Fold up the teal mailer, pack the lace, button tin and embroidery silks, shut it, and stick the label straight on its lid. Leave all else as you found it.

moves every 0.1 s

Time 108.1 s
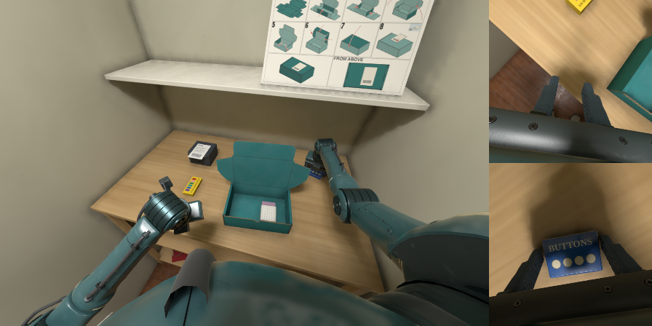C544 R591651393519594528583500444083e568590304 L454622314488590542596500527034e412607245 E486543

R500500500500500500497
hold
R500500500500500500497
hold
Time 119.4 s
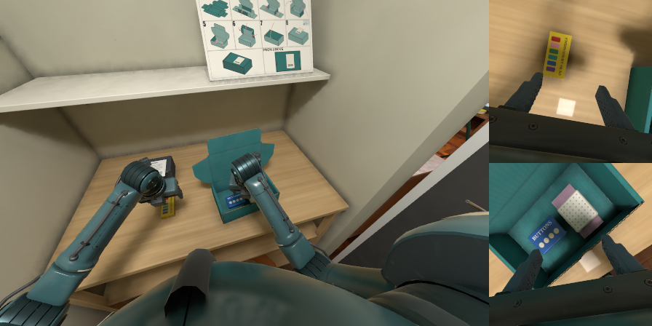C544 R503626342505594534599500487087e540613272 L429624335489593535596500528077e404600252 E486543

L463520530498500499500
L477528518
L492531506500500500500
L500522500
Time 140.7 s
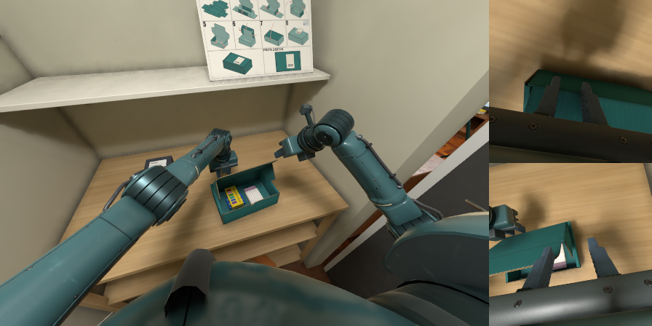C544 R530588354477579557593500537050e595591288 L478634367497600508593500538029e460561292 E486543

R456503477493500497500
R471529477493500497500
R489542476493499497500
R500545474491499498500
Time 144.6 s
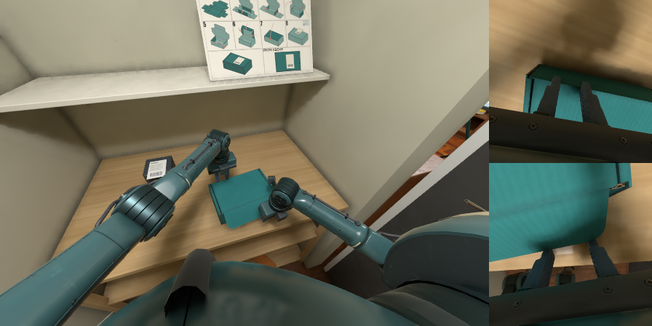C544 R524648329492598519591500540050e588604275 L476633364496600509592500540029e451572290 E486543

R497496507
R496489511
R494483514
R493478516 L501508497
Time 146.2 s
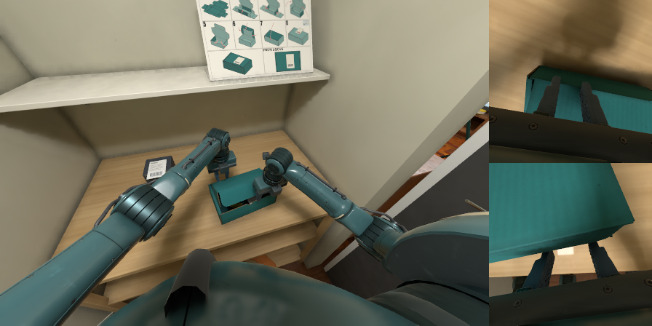C544 R519631342492598518591500541050e580600289 L476632365496599510591500540029e451572290 E486543

R499505503
R500507501
R500507501 L501506497
R500504502 L501493496499500500500
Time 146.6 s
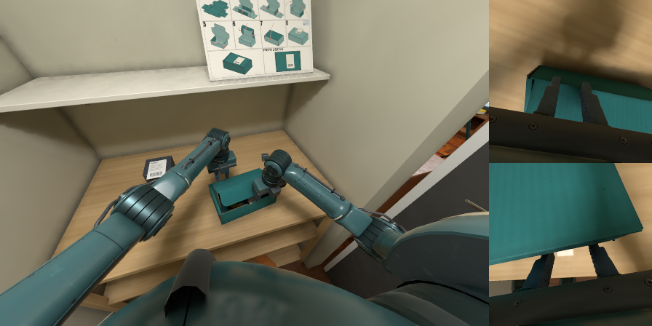C544 R519634343492598518591500541050e579601288 L476632365496599510591500540029e451572290 E486543

L502479494500500501500
L504469487503500502500
L505472478504500502500
L508488472
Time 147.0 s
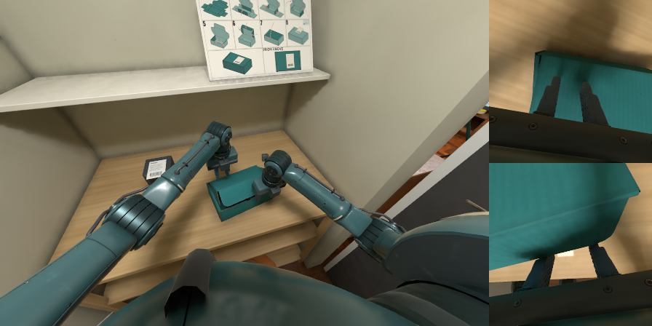C544 R519634343491598519591500541050e579601288 L478622359494599513592500540029e444578287 E486543

L510505474
L509514481
L506516487
L504518490
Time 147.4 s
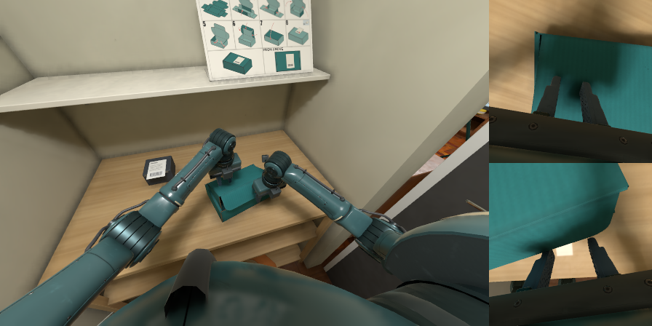C544 R519635342492598518591500541049e580601287 L480624351494599514591500541029e442585282 E486543

R499497501 L503516493
R500492497 L502514495
R506488492501500501500 L501507498
R515479492505500503500 L501508498
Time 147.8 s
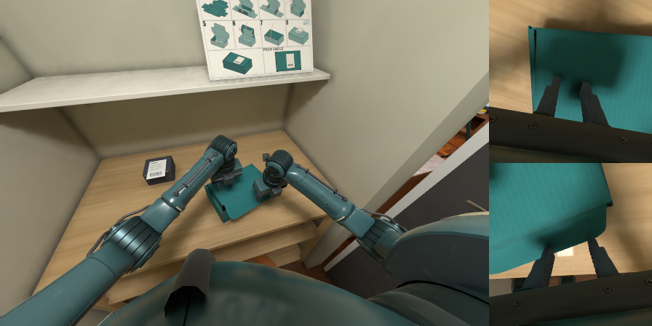C544 R520631341491598519591500541050e581600287 L481628349494599513591500541030e443587281 E486543

R522474494509500504500 L501513497
R516481497507500503500 L501516497
L500516498
L500514500
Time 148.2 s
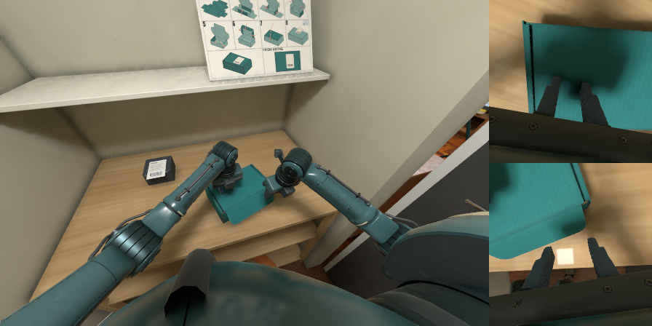C544 R526624340487595528591500542050e589599283 L482633349494599513591500541029e443589280 E486543

L499515500
L499515500
hold
hold
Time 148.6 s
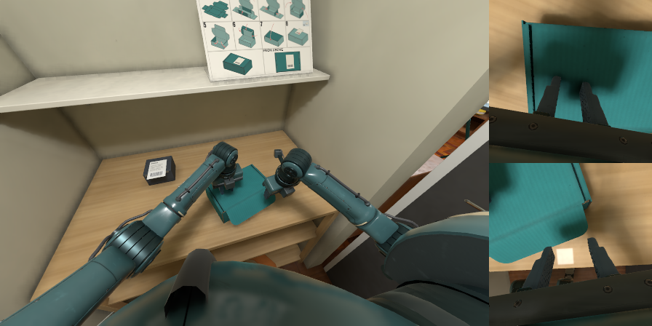C544 R526624340488595528591500542050e589599284 L482633349495599514591499540029e443589280 E486543

hold
hold
hold
R501501502
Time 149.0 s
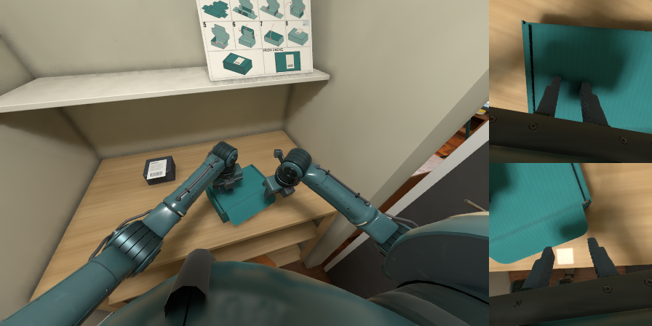C544 R526624340488595528591500542050e589599284 L482633349495599514591499540029e443589280 E486543

R501502502
hold
hold
hold
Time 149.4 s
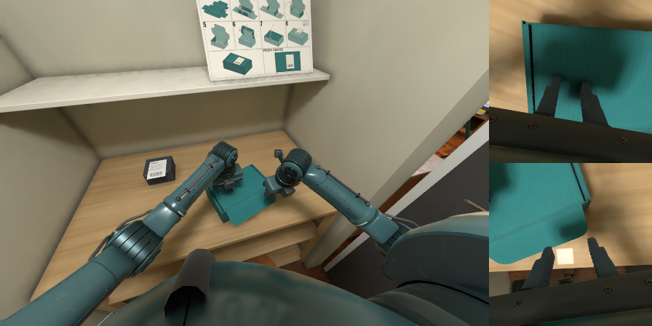C544 R526624340488595528591500542050e589599284 L482633349495599514591499540029e443589280 E486543

R494498506499491500500 L499504500500500501500
R490495510499484500500 L498494503500498500500
R492495508499487500500 L490486517499491500500
L481481531498484499500
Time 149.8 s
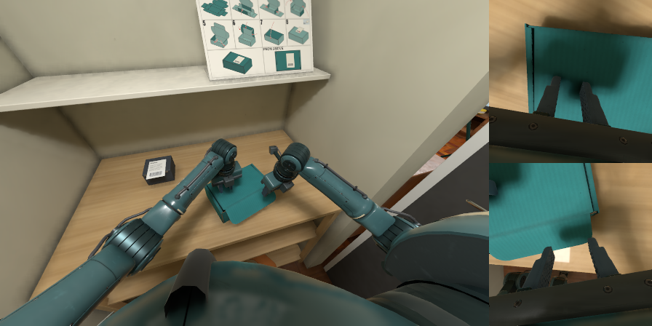C544 R523623342484596525584500554050e588597286 L481631349494599513590500543029e444587281 E486543

L478488535496488499500
L480498532497495498500
L487506520
L495512507
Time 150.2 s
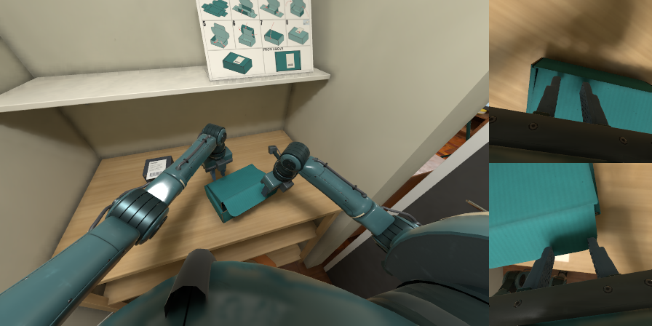C544 R523623342484596524583500556050e588597286 L472628363495600507583500556029e448574289 E486543

L500517501500501500500
L500518500
L500512501
hold
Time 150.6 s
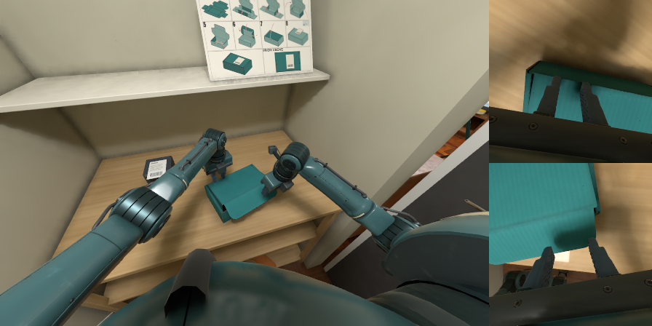C544 R523623342484596525583500556050e588597287 L472633364495600508584500555029e450573290 E486543

hold
hold
R506518491496500498500
R511534482492500495500
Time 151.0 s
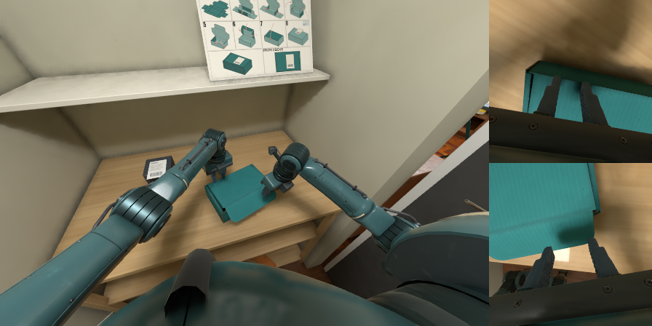C544 R523623342484596524583500555050e589597286 L472633364495600507584500555029e450573290 E486543

R508540486493500496500
R502535497
R498525502
R497515505
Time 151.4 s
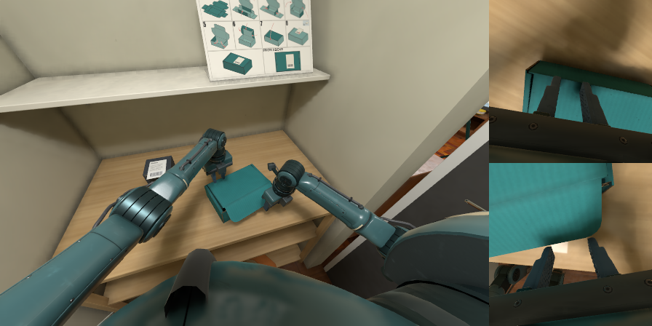C544 R526639337488598517583501555050e589600282 L472633364495600507584500555029e450573290 E486543

R496507507
R494502509
R493499511
R492497512
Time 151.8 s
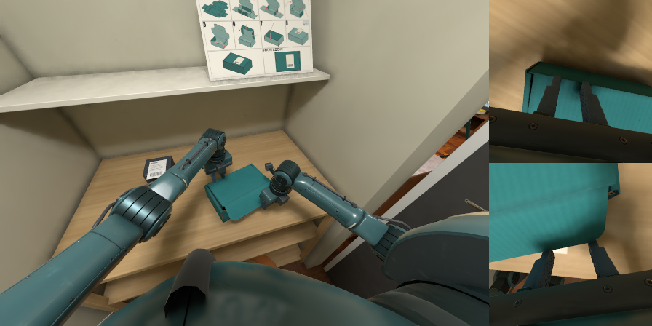C544 R524641339488598517583501556049e586600283 L472633365495600508584500555029e450573290 E486543

R492495512 L500509498
R493493511 L500509498
R493490511 L500509498
R493487511 L500508498
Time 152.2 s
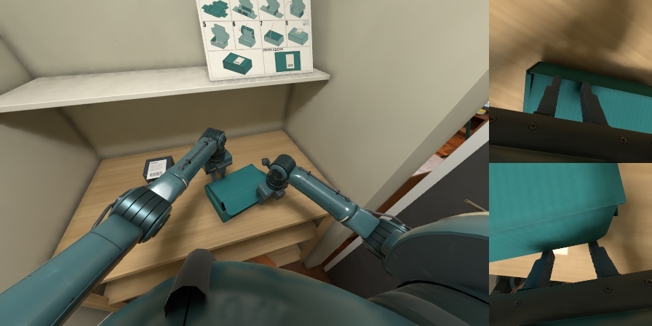C544 R521638344488598517583501555050e583600287 L472632365495600508584500555029e450573290 E486543

R493484511 L500508498
R494483510 L500508498
R496489507
hold
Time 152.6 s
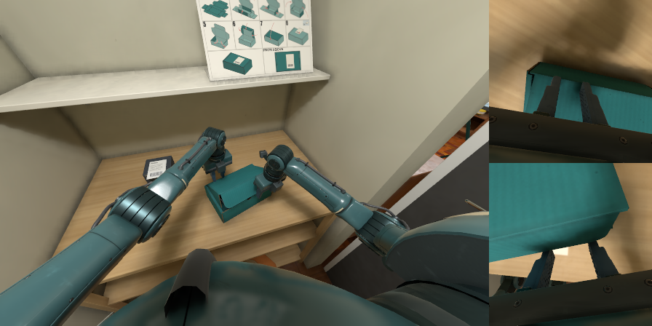C544 R519633347488598517583501555050e580598291 L472631365495600509584500555029e449573290 E486543

R499499502
hold
R499499503
R498497507501499500500
R496495512
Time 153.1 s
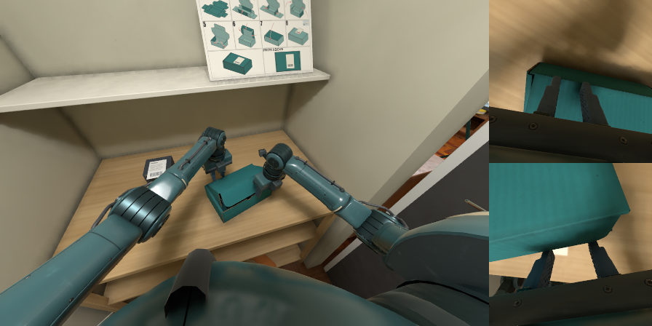C544 R519632349488598517583500556050e580598292 L472631365495599509584499555029e449573290 E486543

R494496513500499500500 L501510497
R494499512
R497503508
R499506503
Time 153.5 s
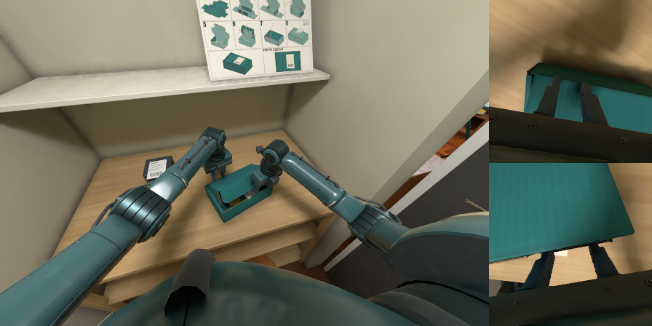C544 R517632352488598516582500557050e577597294 L472631365495599509584499555029e449573290 E486543

R500509500
R500509501
R500506501
hold
hold
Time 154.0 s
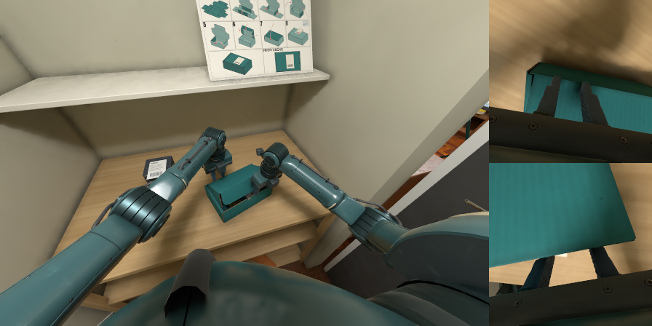C544 R517634352488598517583500556050e577598293 L472631365495599509584499555029e449573290 E486543

R500505501
L500507497
R500506501 L498495497499499501500
L498481496500499501500
R500506501 L502470489503500502500e481512495
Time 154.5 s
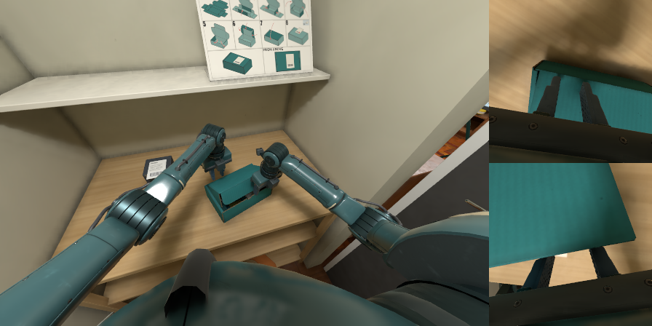C544 R517634352488598517582500557050e577598293 L472626363494599509583500556029e447575289 E486543

L508472480503500502500
L513489475502500502500
L515505476
L511514482
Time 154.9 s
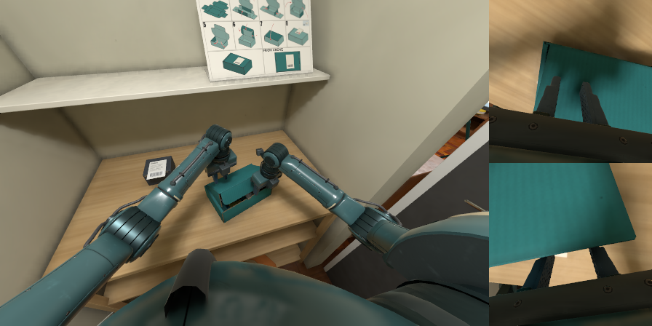C544 R517634352488598517582500557050e577598293 L477623353492599513583500555029e442583284 E486543

L507515490
L504514494
R501505500 L504514495
R504499497 L502509498
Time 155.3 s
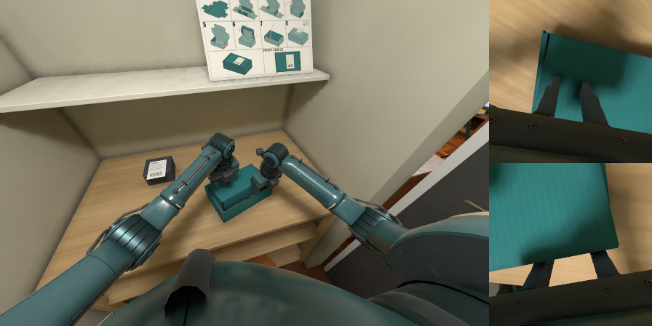C544 R517634352488598517583500556050e577598293 L478627351492599512583500556029e443586282 E486543

R508492494500501501500 L501506499
R516480496505501504500 L501508499
R523473498508500506500 L501512498
R517481500506500504500 L501516498
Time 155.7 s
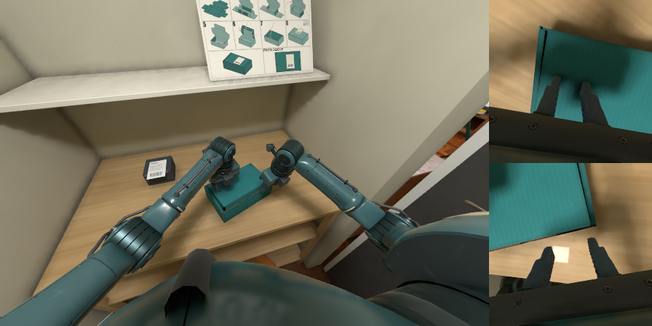C544 R524626350483595524583500556050e585597289 L479631350492599512583500556029e443588281 E486543

R507493500 L501517499
R500500500500500500500 L500514500
L500510500
hold
